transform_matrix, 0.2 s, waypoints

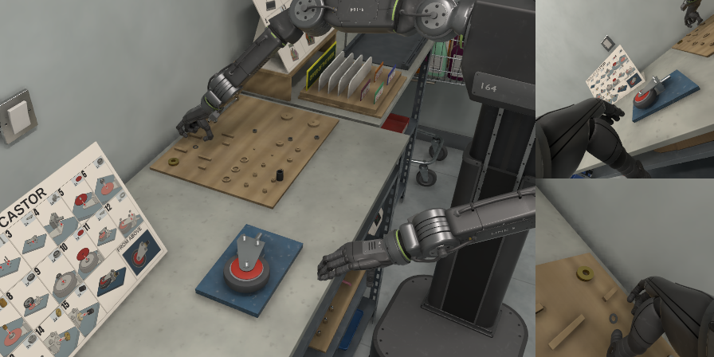R 266 -786 37, 0 0 -100, 26 -97 0, 30, tips 13 10 92, 13 69 93, 5 37 63, -9 33 55, -18 32 50. L 588 -168 117, 12 -27 -96, -41 87 -29, 81, tips 13 10 103, 18 -89 104, 3 -90 105, -11 -90 102, -24 -88 86. Base. Camera 1316 101 938, -68 -41 -61, -52 85 0
right matrix: 0.966 0.258 0.001 0.266 0.258 -0.966 0.002 -0.786 0.002 -0.002 -1.000 0.037; gripper: 0.030; thumb: 0.013 0.010 0.092; index: 0.013 0.069 0.093; middle: 0.005 0.037 0.063; ring: -0.009 0.033 0.055; little: -0.018 0.032 0.050
left matrix: -0.906 -0.406 0.123 0.588 -0.424 0.866 -0.265 -0.168 0.001 -0.292 -0.956 0.117; gripper: 0.081; thumb: 0.013 0.010 0.103; index: 0.018 -0.089 0.104; middle: 0.003 -0.090 0.105; ring: -0.011 -0.090 0.102; little: -0.024 -0.088 0.086
base: 0.000 0.000 0.000

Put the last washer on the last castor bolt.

right matrix: 0.966 0.258 0.001 0.266 0.258 -0.966 0.002 -0.788 0.001 -0.002 -1.000 0.032; gripper: 0.018; thumb: 0.014 0.018 0.091; index: 0.014 0.062 0.092; middle: 0.006 0.036 0.063
left matrix: -0.906 -0.406 0.123 0.588 -0.424 0.866 -0.265 -0.168 0.002 -0.292 -0.956 0.117
